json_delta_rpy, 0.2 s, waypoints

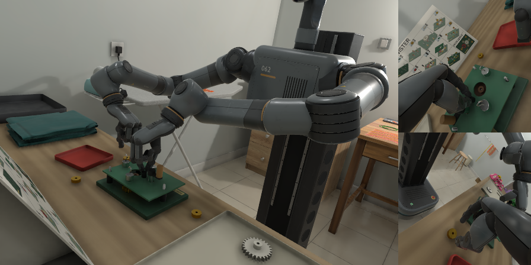R 490 -286 56, 9 6 -99, -35 94 3, 18, tips 16 23 124, 26 70 125, 6 44 75, -13 40 66. L 544 -91 79, 5 10 -99, -97 26 -2, 0, tips 16 -37 123, 24 -51 125, 6 -44 75, -13 -40 67. Camera 917 500 426, -65 -69 -32, -75 65 13

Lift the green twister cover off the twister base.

{"right": {"position": {"x": 0.0, "y": -0.1, "z": 0.0}, "thumb": {"thumb_x": 0.1, "thumb_y": -0.6, "thumb_z": 0.0}, "index": {"index_x": 0.5, "index_y": 0.7, "index_z": 0.0}, "middle": {"middle_x": 0.0, "middle_y": 0.1, "middle_z": -0.7}, "ring": {"ring_x": 0.0, "ring_y": 0.0, "ring_z": 0.1}}, "left": {"position": {"x": 0.0, "y": -0.1, "z": -0.3}, "grip": 0.13, "thumb": {"thumb_x": 0.0, "thumb_y": 8.9, "thumb_z": -0.1}, "index": {"index_x": 2.0, "index_y": -19.0, "index_z": -2.0}, "middle": {"middle_x": 0.0, "middle_y": 0.0, "middle_z": 0.1}, "ring": {"ring_x": -0.3, "ring_y": 0.0, "ring_z": 0.1}}}
